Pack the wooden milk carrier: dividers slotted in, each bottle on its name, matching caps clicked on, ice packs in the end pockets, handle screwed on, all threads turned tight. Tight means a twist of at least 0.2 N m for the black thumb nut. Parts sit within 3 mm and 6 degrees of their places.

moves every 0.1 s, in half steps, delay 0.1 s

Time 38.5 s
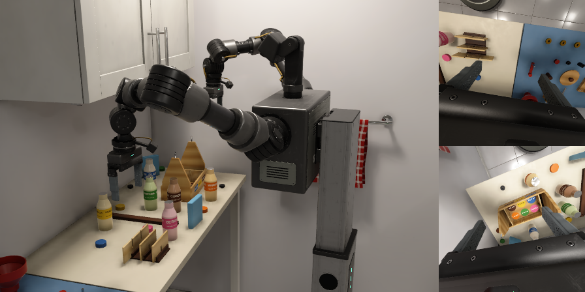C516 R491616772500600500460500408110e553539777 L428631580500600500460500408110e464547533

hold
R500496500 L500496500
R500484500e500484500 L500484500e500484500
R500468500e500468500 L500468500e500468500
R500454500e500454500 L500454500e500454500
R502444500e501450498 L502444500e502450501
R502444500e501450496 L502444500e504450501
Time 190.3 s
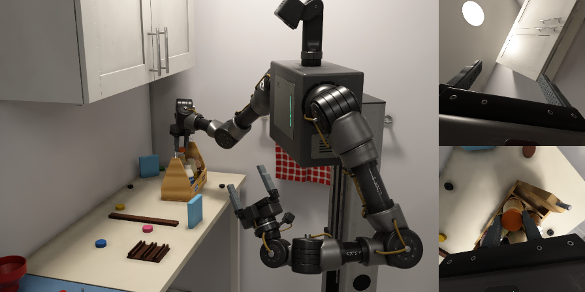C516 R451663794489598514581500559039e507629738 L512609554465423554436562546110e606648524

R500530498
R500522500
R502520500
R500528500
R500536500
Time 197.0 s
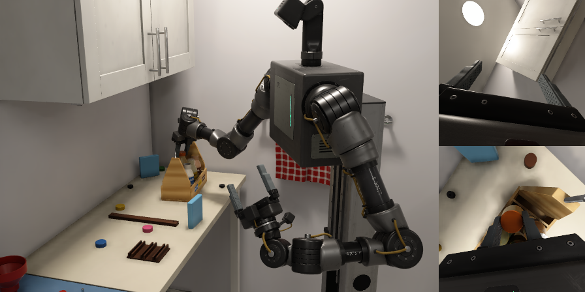C516 R451669795479594528581500559038e509638729 L512609554465423554436562546110e606648524

R500508500
hold
hold
hold
hold
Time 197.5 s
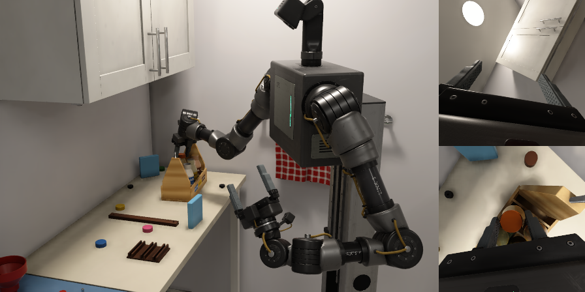C516 R451671795479594528581500559049e508638727 L512609554465423554436562546110e606648524

R500492500
R498478499
R489454488502494501500
R475440473502486501523
R451456448503478503500
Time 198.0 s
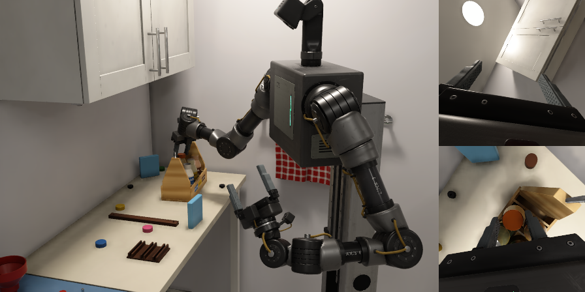C516 R450667794478593529580500560049e509637730 L512609554465423554436562546110e606648524

R430488426503472503500
R416516411503466505500
R416528411505462505500
R418536412506462507500e461520404
R420542412506460507500e462516400
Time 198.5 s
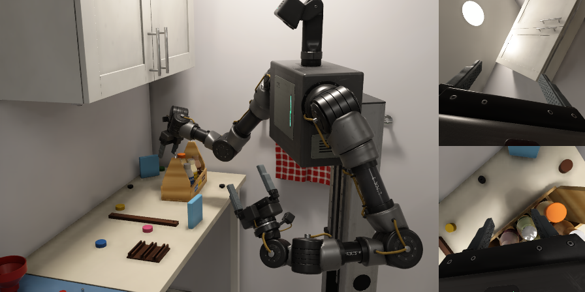C516 R434664777469592525563500578072e503638721 L512609554465423554436562546110e606648524

R422544413504460509500
R424544413504460509500
R424546413502460508500
R424548411502458508500
R426548412502460508500
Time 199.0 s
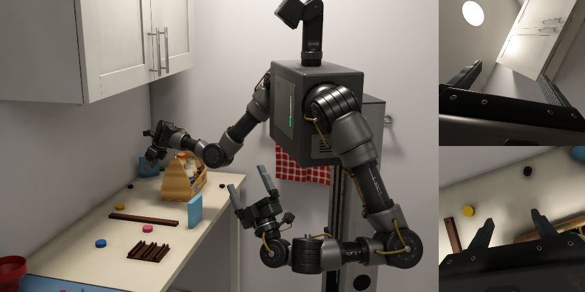C516 R414675755456588515532500595072e494639698 L512609554465423554436562546110e606648524

R428550412502462510500
R431550413502464508500
R436548418500468508500e479482482
R443544429499474506500
R457538446499480504500
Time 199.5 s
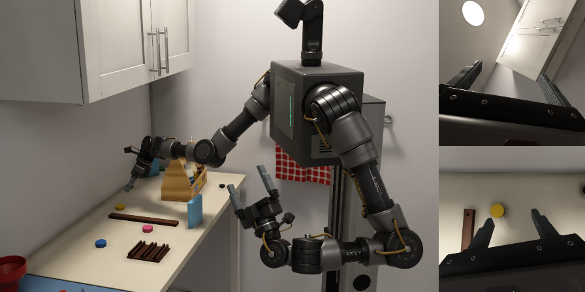C516 R396687733448585500500500600072e486634687 L512609553465423554436562546110e606648524

R471526464501486504500
R485518481
R494508491500498502500
hold
hold
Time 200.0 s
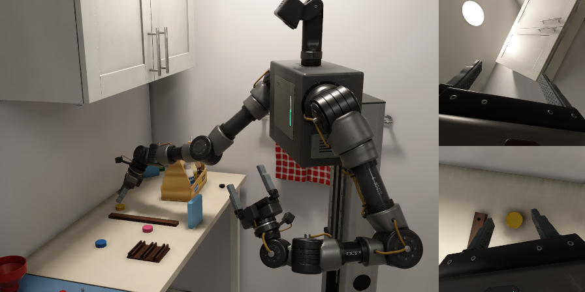C516 R389694724446584495490499600072e483631687 L512609554465423554436562546110e606648524

hold
hold
R501502504
hold
hold
hold
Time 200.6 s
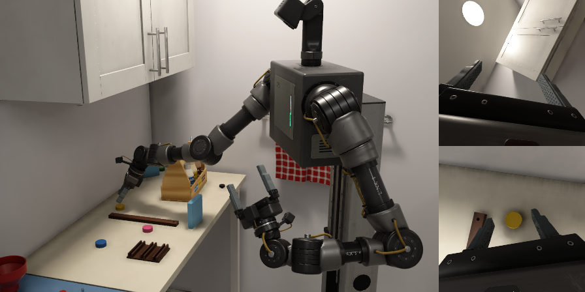C516 R389694725446584495490500599072e483631688 L512609554465423554436562546110e606648524

R500512500
R500524498498500499500
R501534498
R500534500
R502534500
R500526500500500500460
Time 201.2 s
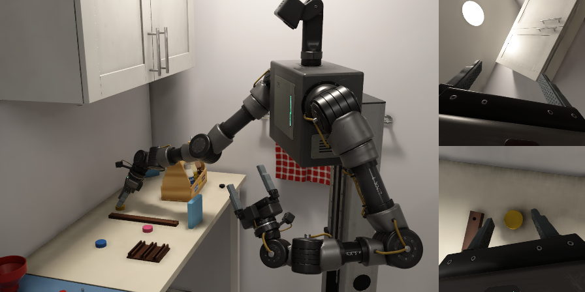C516 R389699724446584494490501599072e483630690 L512609554465423554436562546110e606648524

R501518498500500500460
R500510500500500500460
R500506500500500500460
R500502502500500500460
R500500500500500500461
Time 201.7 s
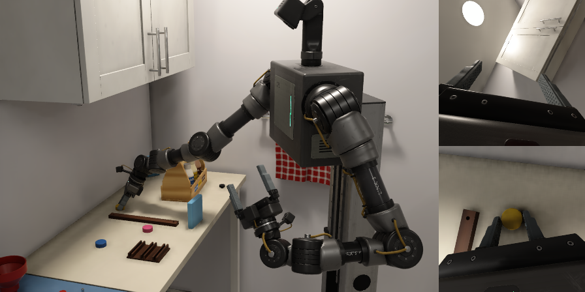C516 R389704724446584494490501599039e482629693 L512609554465423554436562546110e606648524

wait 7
R500500498
hold
hold
hold
hold
R500492500
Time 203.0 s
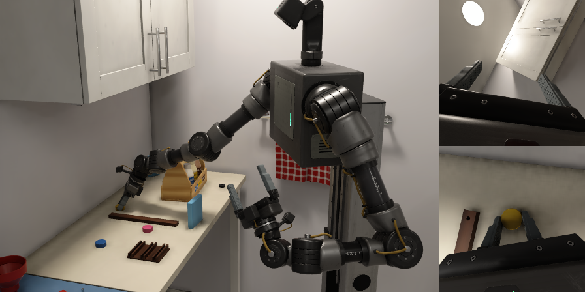C516 R389704724446584494490501599039e482629693 L512609554465423554436562546110e606648524

R502478501
R510450508500506500500
R521426518500510500500
R533410529500516500500
R546406539500520500500e529528475
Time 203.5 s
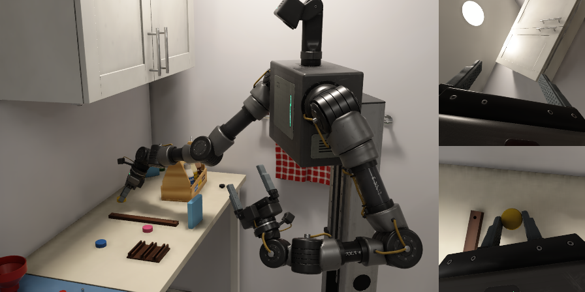C516 R392693726446584496494501600039e484632687 L512609554465423554436562546110e606648524

R555408545500524500500
R561414552502524500500
R564420553500526500500
R568424556500526498500
R575428559500526498500
